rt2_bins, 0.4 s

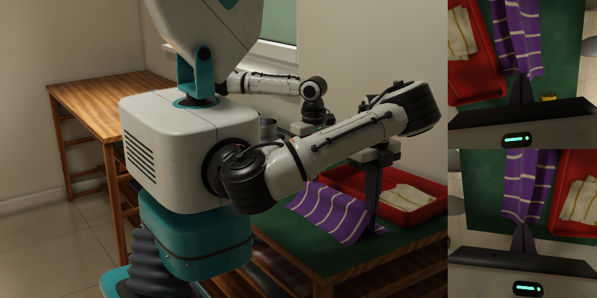R 495 -87 91, 0 0 -100, 100 0 0, 2. L 494 150 91, 0 0 -100, -100 0 0, 2. Base. Camera -364 -935 702, 44 83 -35, 87 -48 -5

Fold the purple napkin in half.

0 149 128 151 128 128 128 254 149 128 151 128 128 128 254 128 128 128
